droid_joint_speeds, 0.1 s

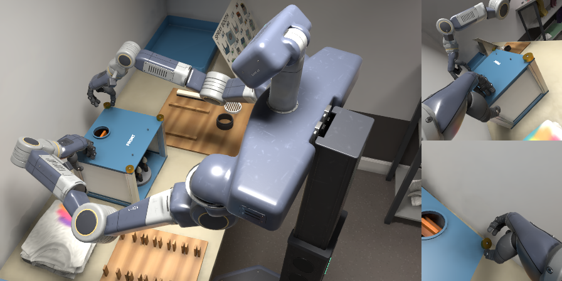R joints 11 66 -36 46 36 -68 -4, 718 -138 1013, 0 0 -100, 94 33 0, 38, tips 10 19 124, 24 72 125, 6 72 126, -10 40 66, -21 39 60. L joints 23 71 -60 40 105 -86 -84, 600 103 1006, 0 -22 -98, 7 97 -22, 33, tips 15 -22 124, 21 -71 125, 4 -71 125, -12 -72 121, -27 -73 109. Torso joints 647. Base. Camera -188 720 2055, 34 -61 -72, -87 -48 0

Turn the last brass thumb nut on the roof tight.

[-0.03, -0.02, -0.01, 0.03, -0.03, 0.00, 0.05, 0.58, 0.011, 0.008, -0.001, 0.000, 0.000, 0.000, 0.000, 0.000, 0.000, 0.000, 0.000, 0.000, 0.000, 0.000, 0.000, 0.00, 0.00, 0.00, 0.00, 0.00, 0.00, 0.00, 0.64, 0.000, 0.000, 0.000, 0.000, 0.000, 0.000, 0.000, 0.000, 0.000, 0.000, 0.000, 0.000, 0.000, 0.000, 0.000, 0.000, 0.000, 0.000, 0.00]
